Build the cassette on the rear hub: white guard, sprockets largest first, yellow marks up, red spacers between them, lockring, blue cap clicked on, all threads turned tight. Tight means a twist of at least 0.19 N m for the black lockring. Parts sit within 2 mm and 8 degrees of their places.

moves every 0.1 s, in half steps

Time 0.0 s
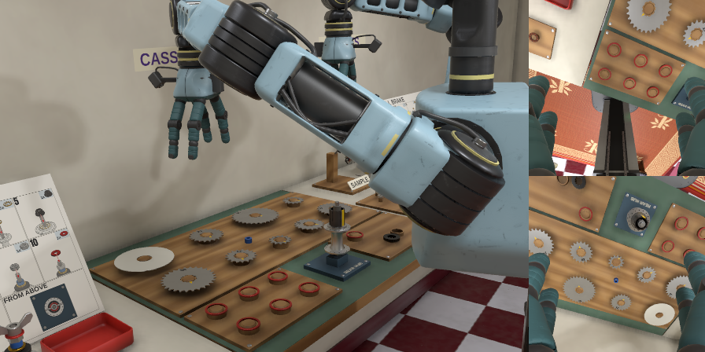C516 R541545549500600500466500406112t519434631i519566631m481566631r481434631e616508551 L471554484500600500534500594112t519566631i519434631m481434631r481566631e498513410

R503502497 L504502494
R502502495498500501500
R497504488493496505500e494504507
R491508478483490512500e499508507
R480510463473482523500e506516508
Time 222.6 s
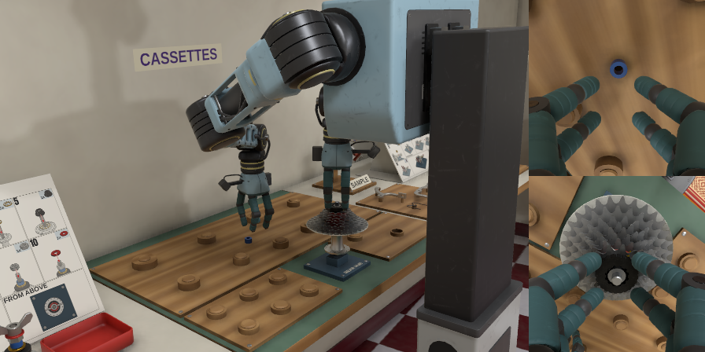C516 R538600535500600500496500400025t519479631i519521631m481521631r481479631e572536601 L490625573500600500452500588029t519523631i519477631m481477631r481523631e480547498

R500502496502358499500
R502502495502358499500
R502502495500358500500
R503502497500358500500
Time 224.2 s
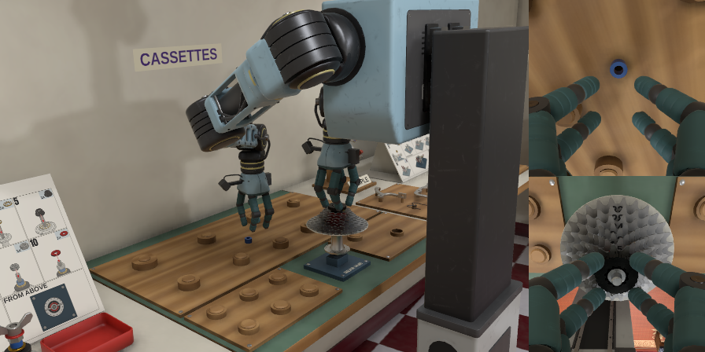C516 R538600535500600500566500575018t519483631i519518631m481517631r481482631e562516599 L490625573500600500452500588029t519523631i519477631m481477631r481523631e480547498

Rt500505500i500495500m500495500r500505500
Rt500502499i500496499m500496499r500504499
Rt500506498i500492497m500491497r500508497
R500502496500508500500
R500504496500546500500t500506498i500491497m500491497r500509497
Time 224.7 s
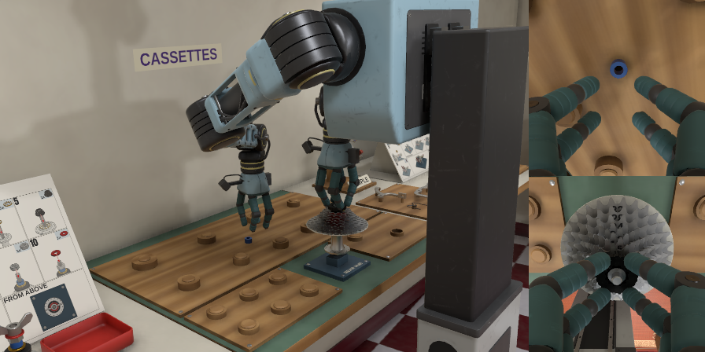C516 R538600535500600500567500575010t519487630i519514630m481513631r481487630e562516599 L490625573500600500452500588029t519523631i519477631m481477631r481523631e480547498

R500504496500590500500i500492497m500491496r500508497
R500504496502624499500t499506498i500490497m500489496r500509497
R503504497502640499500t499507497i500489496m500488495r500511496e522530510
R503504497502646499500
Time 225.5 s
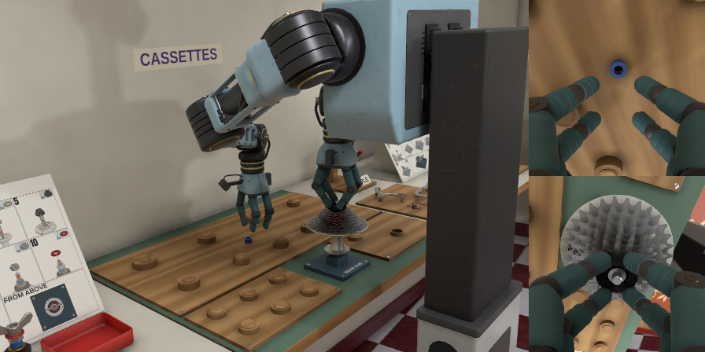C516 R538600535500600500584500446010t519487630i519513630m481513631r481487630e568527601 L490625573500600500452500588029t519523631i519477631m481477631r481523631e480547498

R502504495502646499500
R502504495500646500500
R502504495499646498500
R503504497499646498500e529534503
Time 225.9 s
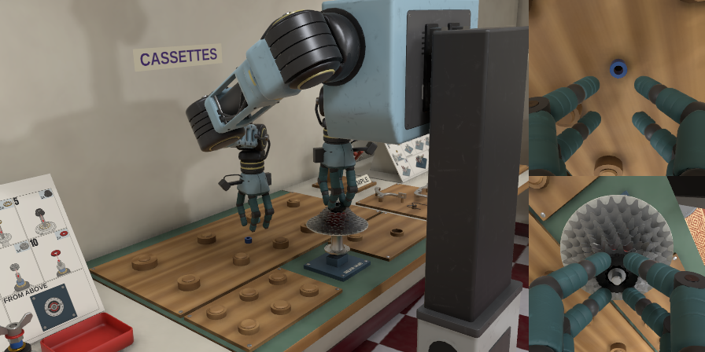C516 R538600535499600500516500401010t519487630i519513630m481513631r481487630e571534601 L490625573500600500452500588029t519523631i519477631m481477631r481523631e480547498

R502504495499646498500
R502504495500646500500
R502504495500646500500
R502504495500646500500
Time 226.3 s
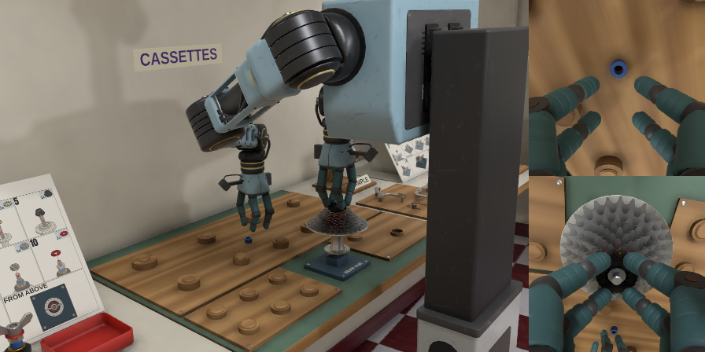C516 R538600535499600500438500422010t519487630i519513630m481513631r481487630e575540600 L490625573500600500452500588029t519523631i519477631m481477631r481523631e480547498

R502504495499646498500
R502504495499646498500e525534492
R502504495500646500500
R502504495500646500500
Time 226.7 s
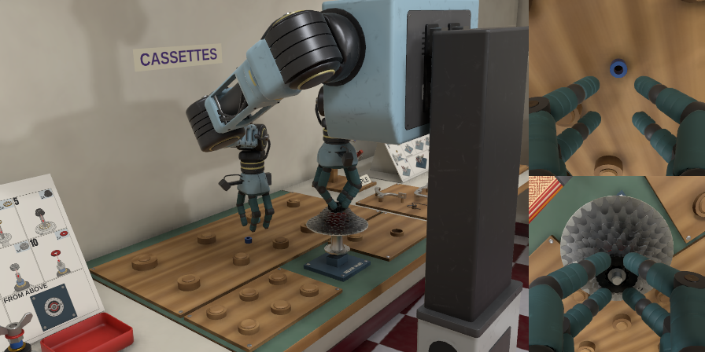C516 R538600535500600500400500494010t519487630i519513630m481513631r481487630e578547598 L490625573500600500452500588029t519523631i519477631m481477631r481523631e480548498

R502504495500646500500
R502504495500646500500
R500504496500646500500e528534484
R500502496500646500500
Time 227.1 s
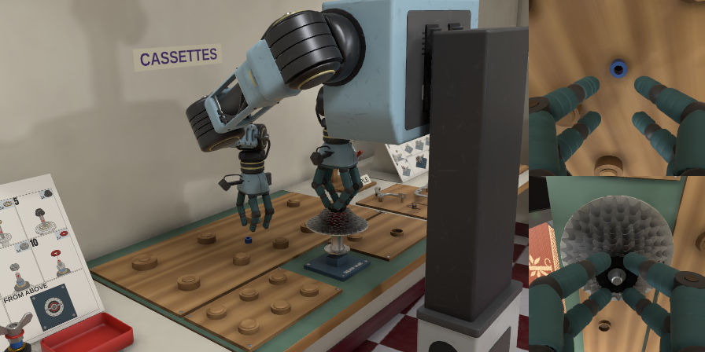C516 R538600535500600500428500570010t519487630i519513630m481513631r481487630e583555594 L490625573500600500452500588029t519523631i519477631m481477631r481523631e480548498

R500502496500646500500
R500502496500646500500
R500502496501638502500e525534476
R500502496501600502500
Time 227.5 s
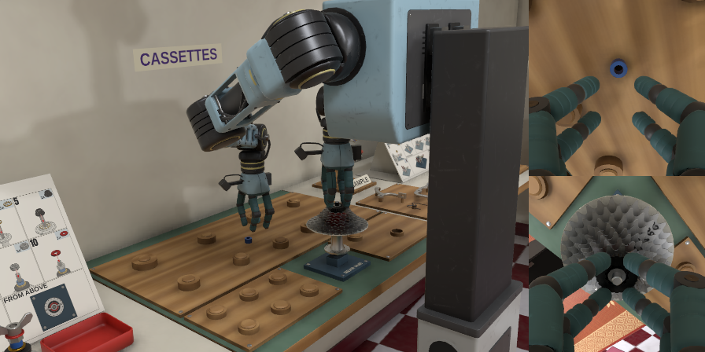C516 R538600535500600500502500600010t519487630i519513630m481513631r481487630e587561589 L490625573500600500452500588029t519523631i519477631m481477631r481523631e480547498

hold
R501502497500520500500
hold
hold
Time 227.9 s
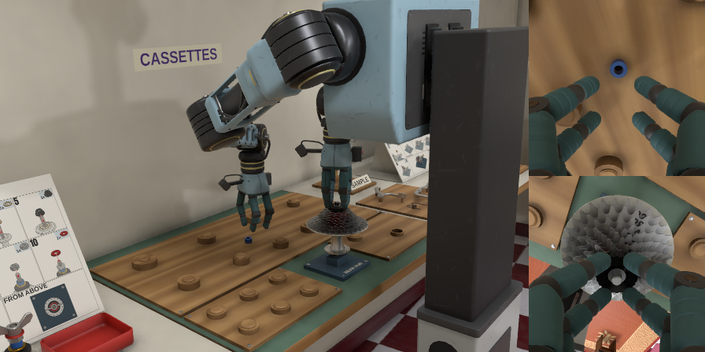C516 R538600535500600500526500597010t519487630i519513630m481513631r481487630e589563588 L490625573500600500452500588029t519523631i519477631m481477631r481523631e480547498

hold
Rt499506498i500490496m500489496r500509496
Rt499501499i500497498m500497498r500503498
Rt499494500i500504500m500505500r500495500
Rt499492501i500507501m500508501r500493501
Rt500492501i500508501m500509501r500492501
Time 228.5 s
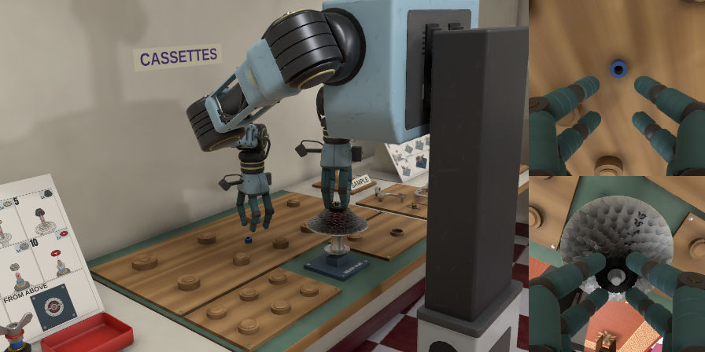C516 R538600535500600500526500597019t518482631i519517631m481517631r481483631e589563588 L490625573500600500452500588029t519523631i519477631m481477631r481523631e480547498

Rt500496501i500505501m500505501r500495501
R502502495m500502500
hold
R502504495502492499500 L502508495
R503504497502478499500 L499526494
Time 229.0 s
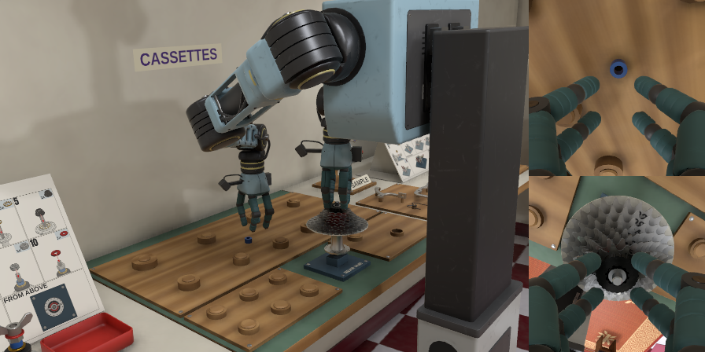C516 R538600534500600500525500597025t518479631i519520631m481521631r481480631e588563588 L490625573500600500452500588029t519523631i519477631m481477631r481523631e480547498

R501504497500450500500 L499540494
R501502497500416500500 L499546494500500500500
R501502497500390500500 L502538495
R503502497500378500500e475456533 L502524495
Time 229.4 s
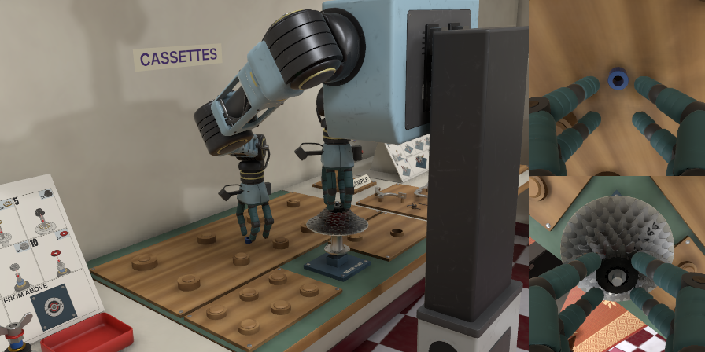C516 R538600534500600500486500599025t518479631i519520631m481521631r481480631e586560591 L490632573500600499452501588029t519523631i519477631m481477631r481523631e484550499

R503502497500372500500 L504510494
R502502495500372500500
R500502496500370500500 Lt500494500i500511500m500511500r500489500
R501502497500370500500
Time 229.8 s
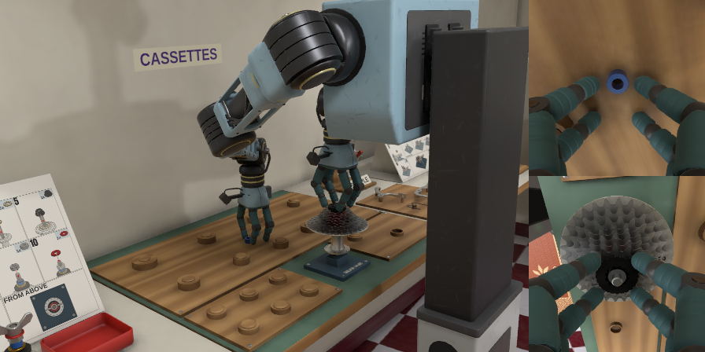C516 R538600534500600500423500564025t518479631i519520631m481521631r481480631e582554595 L490634573500600500452501588027t519521631i519479631m481479631r481521631e485550500

R501502497500370500500e480452524 L501498493t500494500i500505500m500505500r500495500
R501502497500372500500 Lt500494500i500504500m500504500r500496500
R503502497500372500500 Lt500497499i500504499m500503499r500497499
R503502497501370497500 Lt500495498i500511496m500509497r500491497
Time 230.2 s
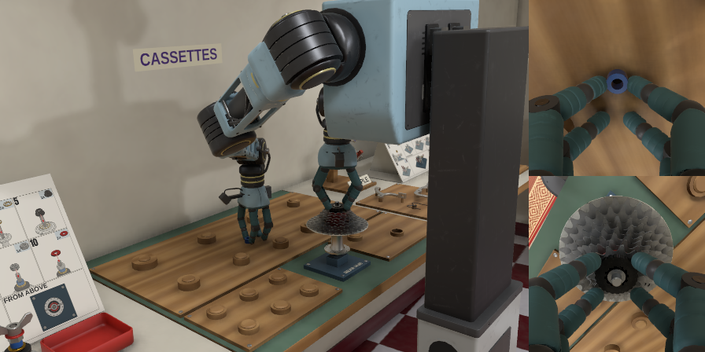C516 R538600535499600500400499496025t518479631i519520631m481521631r481480631e579547598 L490634573500600500452500588015t519516632i519485632m481486631r481513631e485550500

R502502495501370497500 Lt500493496i500515493m500512494r500488494
R500502496502370499500 Li500514494r500490496
R501502497500394500500 Lt500491497i500514494m500508497r500493497
R501502497500432500500 Lm500506498
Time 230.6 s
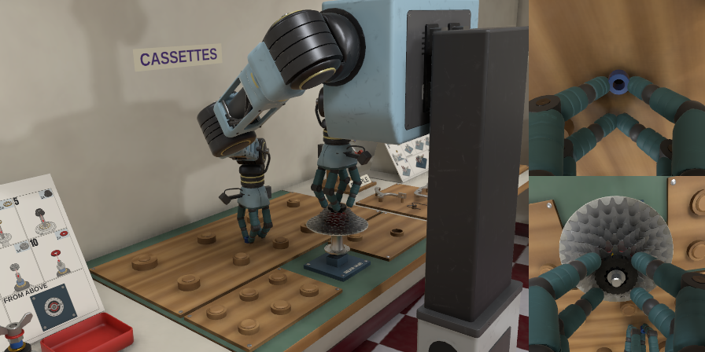C516 R538600534500600500427500431025t518479631i519520631m481521631r481480631e575542599 L490634573500600500452500588013t519516631i519487631m481494628r481506628e485550500

hold
hold
Rt500506500i500495500m500495500r500505500
hold
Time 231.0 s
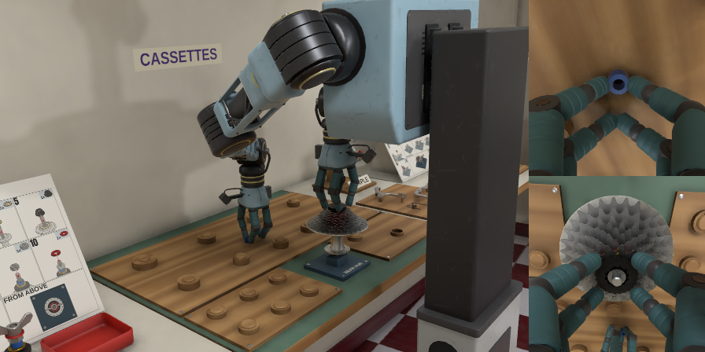C516 R538600535500600500438500422023t518480631i519520631m481520631r481480631e575541600 L490634573500600500452500588013t519516631i519487631m481494628r481506628e485550500

Rt500506500i500495500m500495500r500505500
Rt500506500i500499500m500494500r500501500
Rm500494500
Rt500504498i500494498m500495498r500506498
Rt500506496i500490496m500491496r500510496
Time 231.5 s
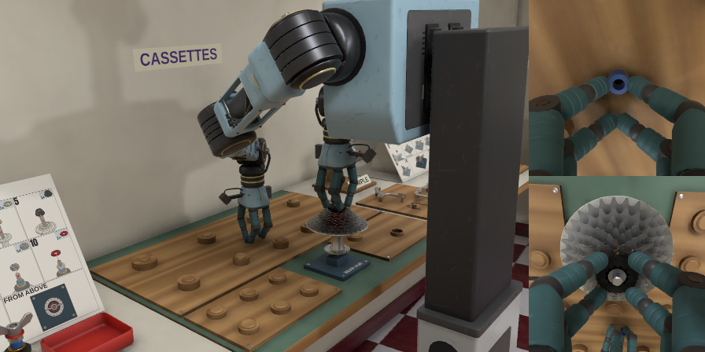C516 R538600535500600500438500422015t519485632i519517631m481515632r481483631e575541600 L490634573500600500452500588013t519516631i519487631m481494628r481506628e485550500

Rt500506497
R502504495500524500500t500507498i500490497m500490497r500510497e504494505
R502502495500564500500t500508498i500490497m500489496r500511497
R502504495500602500500t500508497i500488496m500488495r500512496
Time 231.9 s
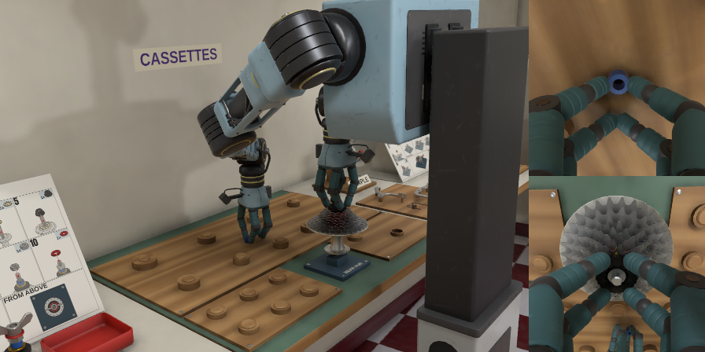C516 R538600535500600500429500430010t519487631i519513630m481513631r481486630e575541600 L490634573500600500452500588013t519516631i519487631m481494628r481506628e485550500

R503504497500626500500
R503504497500634500500
R503504497500636500500
R502504495500636500500
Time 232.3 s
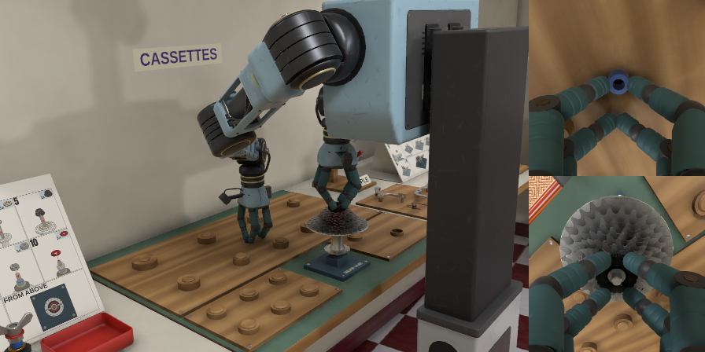C516 R538600535500600500400500495009t519488630i519513631m481513631r481486631e579547598 L490634573500600500452500588013t519516631i519487631m481494628r481506628e485550500

R502504495500638500500
R502504495500638500500e522532486
R502504495500638500500
R502504495500614500500
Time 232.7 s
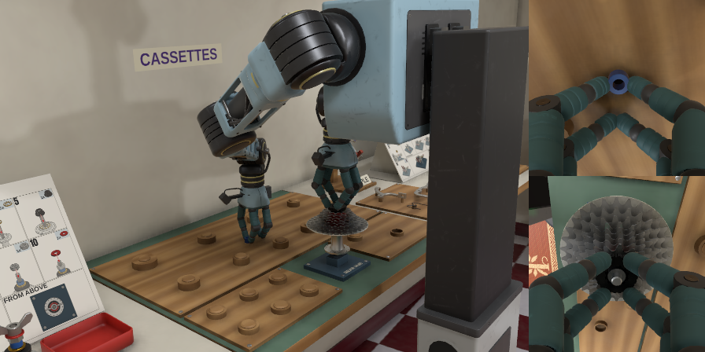C516 R538600535500600500425500566009t519488630i519513631m481513631r481486631e582554595 L490634573500600500452500588013t519516631i519487631m481494628r481506628e485550500

R502504495500572500500
hold
hold
hold
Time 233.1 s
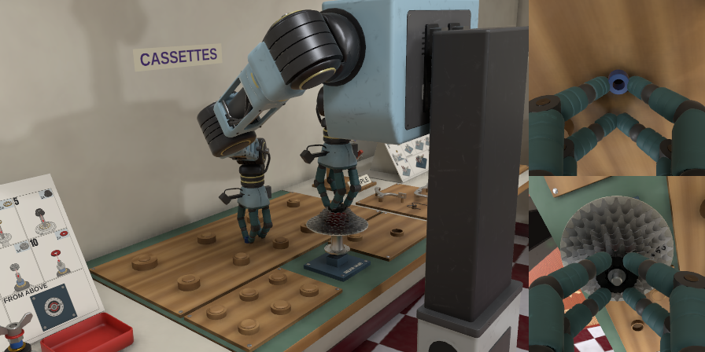C516 R538600535500600500449500586009t519488630i519513631m481513631r481487631e584556593 L490634573500600500452500588013t519516631i519487631m481494628r481506628e485550500

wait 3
L501498491
hold
hold
L501496491
hold
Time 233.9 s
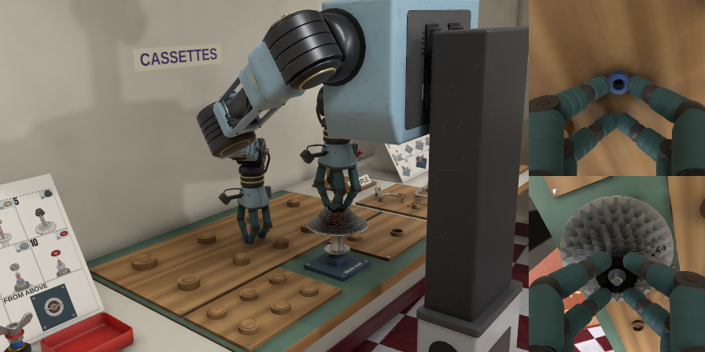C516 R538600535500600500449500586009t519488630i519513631m481513631r481487631e584556593 L490634573500600500452500588013t519516631i519487631m481494628r481506628e484550500

hold
hold
R503504497500522500500
R503504497500538500500
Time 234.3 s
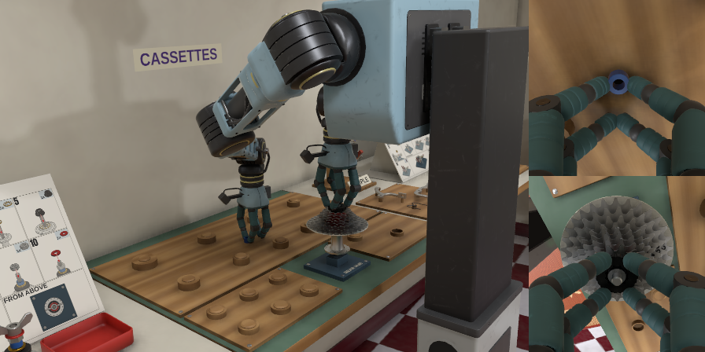C516 R538600535500600500451500587009t519488630i519513631m481513631r481487631e584557593 L490634573500600500452500588013t519516631i519487631m481494628r481506628e484550499

R502504495500536500500
hold
hold
hold
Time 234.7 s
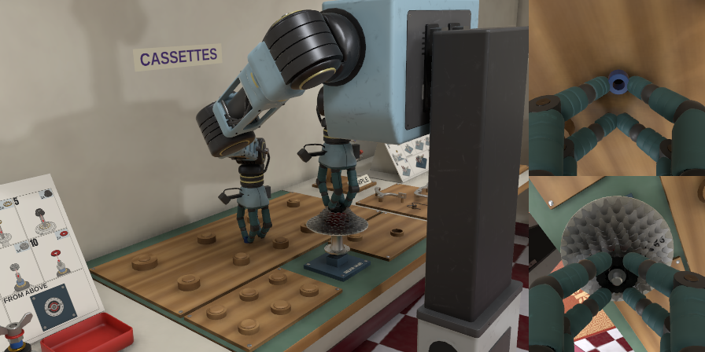C516 R538600534500600500464500593009t519488630i519513631m481513631r481487631e585558592 L490634573500600500452500588013t519516631i519487631m481494628r481506628e484550499

hold
R503504497500516500500
R503504497500528500500
R501504497500528500500
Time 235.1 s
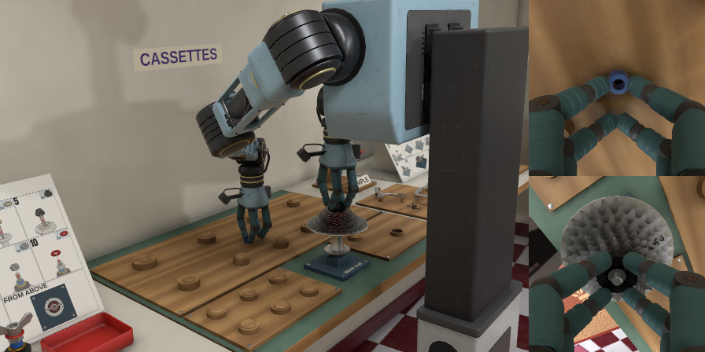C516 R538600534500600500469500595009t519488630i519513631m481513631r481487630e586559592 L490634573500600500452500588013t519516631i519487631m481494628r481506628e484550499

hold
hold
hold
hold
R500504496502496499500
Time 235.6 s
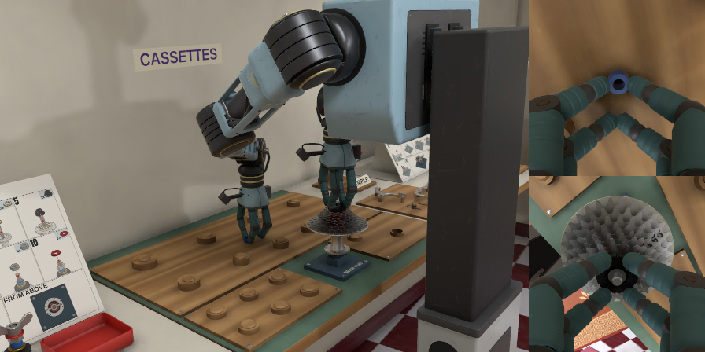C516 R538600535500600500475500597009t519488630i519513631m481513631r481487631e586559591 L490634573500600500452500588013t519516631i519487631m481494628r481506628e484550499

R502504495502488499500t499508497m500488495r500512495
R503504497500488500500t499504499i500492497m500492497r500507497
R501504497500492500500t499497500i500501499m500501499r500499499
Rt499492501i500507501m500507501r500493501
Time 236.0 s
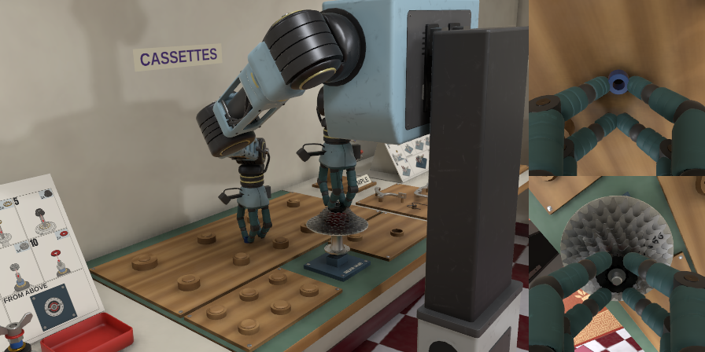C516 R538600535500600500471500596009t520488630i519513630m481513630r481487630e586559592 L490634573500600500452500588013t519516631i519487631m481494628r481506628e484550499

Rt499491501i500508501m500508501r500492501
Rt499492501m500509501r500492501
R502502495t500497500m500504500r500496500
Ri500501500
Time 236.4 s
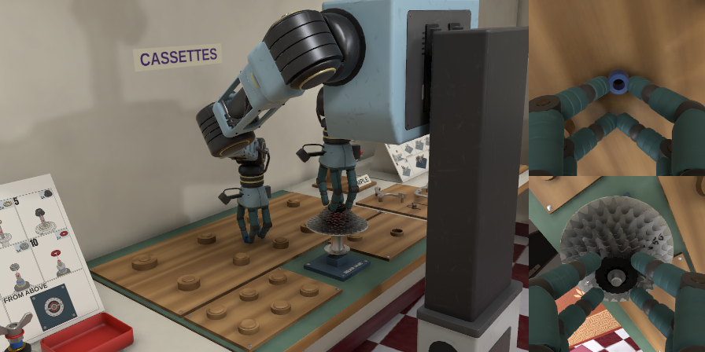C516 R538600535500600500470500595025t519479631i519521631m481521631r481479631e586559592 L490634573500600500452500588013t519516631i519487631m481494628r481506628e484550499

hold
hold
R500478500e487476516
R499456509500498500500e479456528
R498454536500484500500e499440544
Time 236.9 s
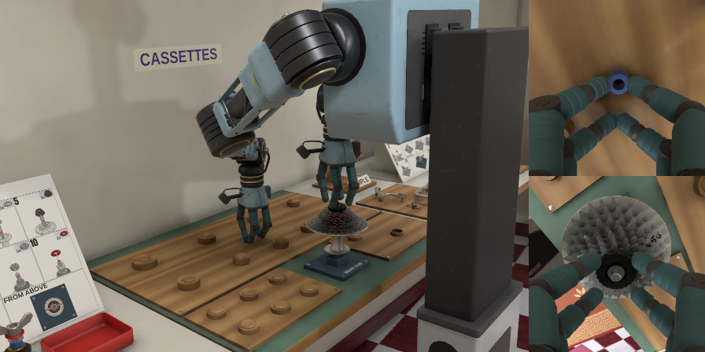C516 R538597535500600500469500595025t519479631i519521631m481521631r481479631e584556593 L490634573500600500452500588013t519516631i519487631m481494628r481506628e484550499

R497470564500470500500e529436548
R500488582502458499500e555440548 L502496495
R507500588502454499500e566442543 L504492494
R513506586502452499500 L504484494
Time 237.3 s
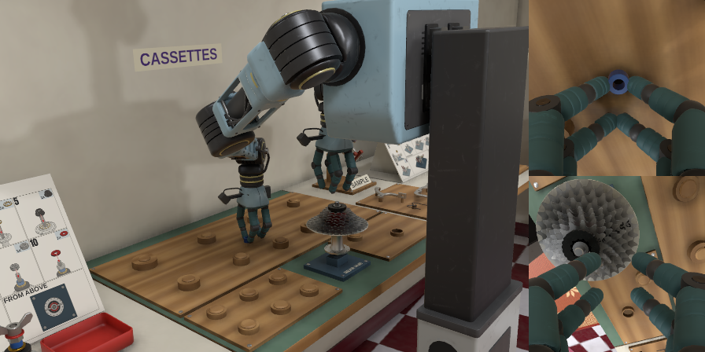C516 R538593547500600500451500587025t519479631i519521631m481521631r481479631e591547601 L490633573500600500452500588013t519516631i519487631m481494628r481506628e484550499

R516508584500452500500 L503476492
R521508580500450500500 L510458487
R524506581502450499500 L520442481
R528506581502450499500 L542426467500498500500
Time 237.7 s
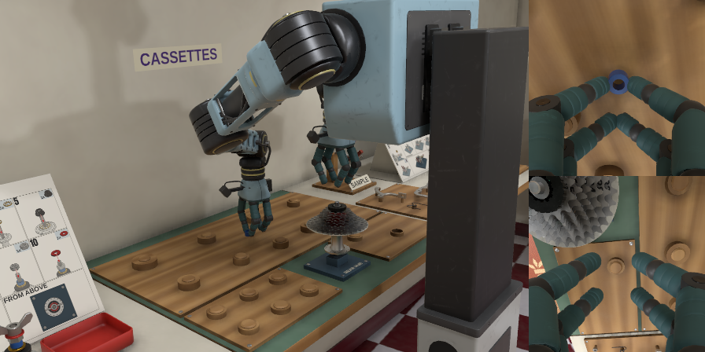C516 R541594561500600499429500570025t519479631i519521631m481521631r481479631e605539604 L491628572500600500452500588013t519516631i519487631m481494628r481506628e480549498

R532508584502450499500 L563416454
R534512590502450499500 L580412444500496500500
R534516594502452499500 L589414438
R528526586502464499500 L594418434497494499500
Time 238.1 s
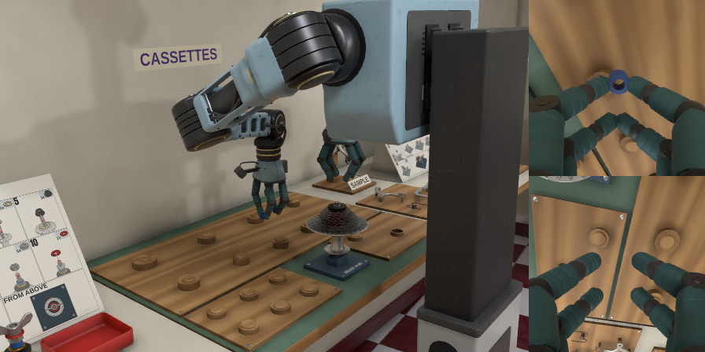C516 R546596576500600499412500548025t519479631i519521631m481521631r481479631e618531604 L502614564500600501450499587013t519516631i519487631m481494628r481506628e473546493

R522534571500476500500 L595422431
R514528544 L596426430497494499500
R509518520 L600430429
L604436427497494499500
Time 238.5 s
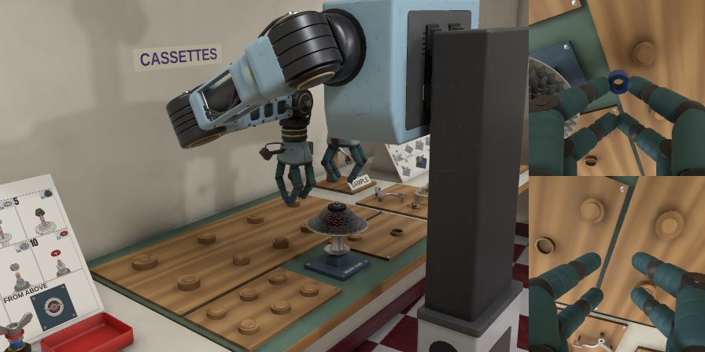C516 R549600586500600499408501538025t519479631i519521631m481521631r481479631e623529603 L518601554500600501448499585013t519516631i519487631m481494628r481506628e472544492

R501502497503500501500 L605444425
L607456424498496501500
L601472426498496501500
L580496442
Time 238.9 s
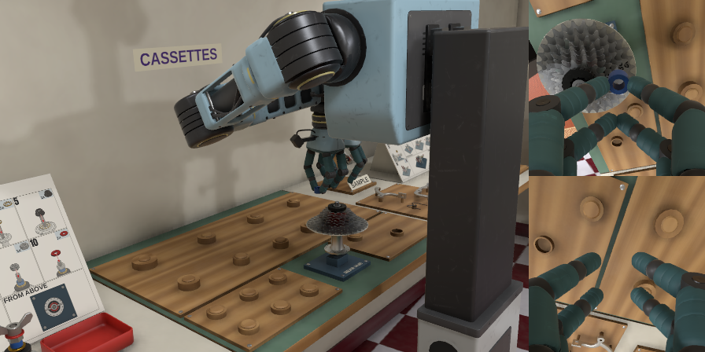C516 R549600586500600500408500538025t519479631i519521631m481521631r481479631e624529602 L534593542499600501446499584013t519516631i519487631m481494628r481506628e475545496

L554518459
L529522477499500498500
hold
hold
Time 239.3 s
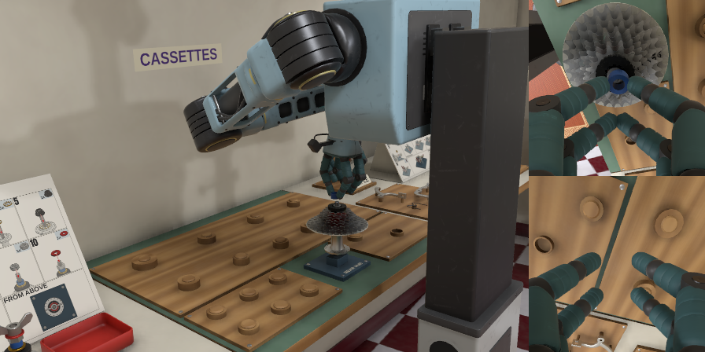C516 R549600586500600500408500538025t519479631i519521631m481521631r481479631e623529603 L541595537500600500445500584013t519516631i519487631m481494628r481506628e478548497

L502504495
R503502497
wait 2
L503504497501500497500
L505506496502500495500
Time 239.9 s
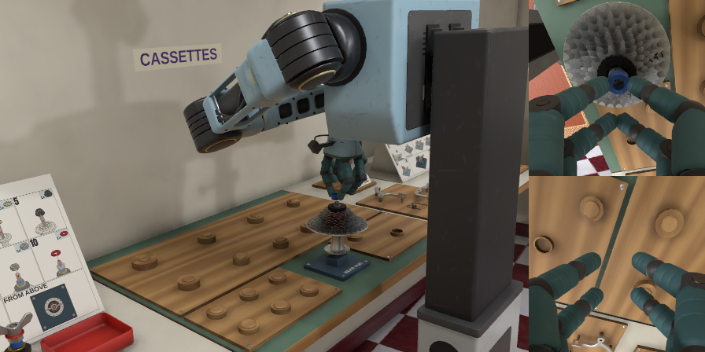C516 R549600586500600500408500538025t519479631i519521631m481521631r481479631e624529602 L542595537500600500445500584013t519516631i519487631m481494628r481506628e478548496

L505508496
L503508497
L503510497
L501512497
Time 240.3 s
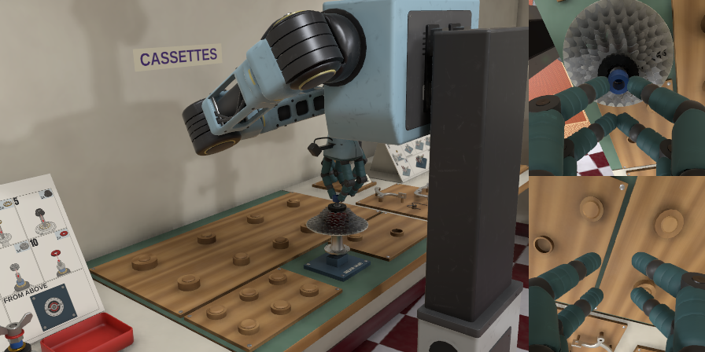C516 R549600586500600500408500538025t519479631i519521631m481521631r481479631e624529602 L542596537502600501445501584013t519516631i519487631m481494628r481506628e478549496

L500512496
L500512496
hold
hold
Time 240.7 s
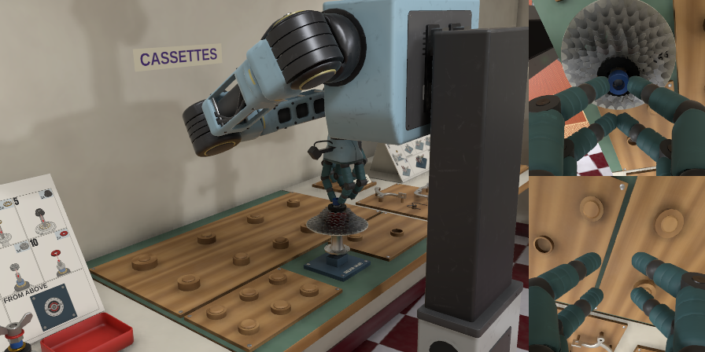C516 R549600586500600500408500538025t519479631i519521631m481521631r481479631e624529602 L542598537502600501445501584013t519516631i519487631m481494628r481506628e478549495

hold
Lt500490497i501513496
hold
hold
